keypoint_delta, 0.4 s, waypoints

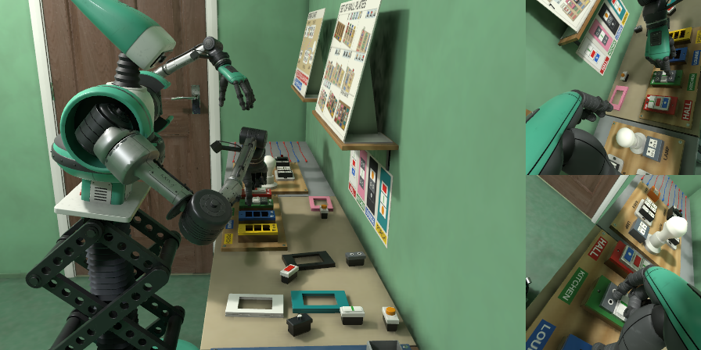R -40 476 1342, 1 100 -8, -3 8 100, 41, tips 15 8 124, 15 85 126, 6 43 74, -10 41 64, -22 39 58. L -102 244 1636, 2 100 1, -73 1 68, 96, tips 15 12 123, 21 -106 124, 4 -106 125, -13 -107 122, -28 -104 102. Base. Camera 546, 0 29 96, 100 0 0

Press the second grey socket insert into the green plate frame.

R499525500500499494500500503t500499500i500501500m500500500r500499501l500500500 L500500499499499501500501503 B500500500
